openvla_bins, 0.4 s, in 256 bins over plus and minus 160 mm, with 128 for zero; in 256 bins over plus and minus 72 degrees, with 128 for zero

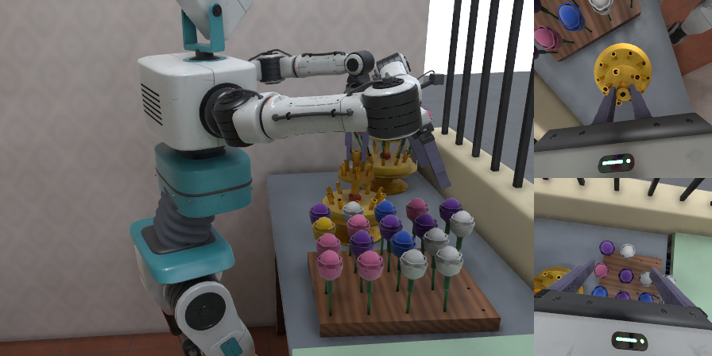R 383 -15 1145, 45 83 33, 2 36 -93, 128. L 252 -62 1401, 3 93 37, -96 -8 29, 31. Base. Camera 704, -3 -93 -36

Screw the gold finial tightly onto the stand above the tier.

128 128 128 128 128 128 255 127 128 128 131 203 157 41 128 128 128
